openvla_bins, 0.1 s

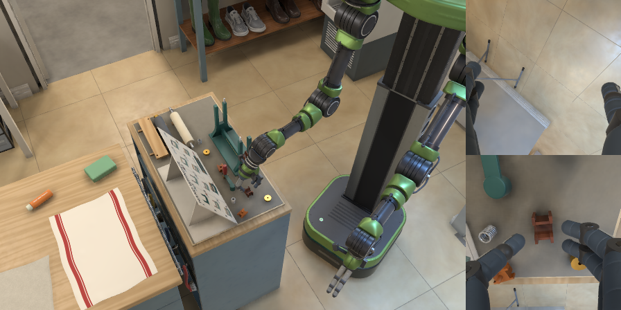R 66 133 1981, 2 61 79, 86 -41 30, 40, tips 0 -29 146, 12 28 147, -12 28 146. L 383 448 1659, -29 83 47, 58 -24 78, 126, tips 0 75 145, 12 -74 147, -12 -74 147. Base. Camera 2571, -2 -62 -79

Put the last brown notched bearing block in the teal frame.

128 131 132 128 128 128 81 128 128 128 128 128 128 128 128 128 128 128 128 128 128 128 255 128 128 128 128 128 128 128 128 128 128 128 128
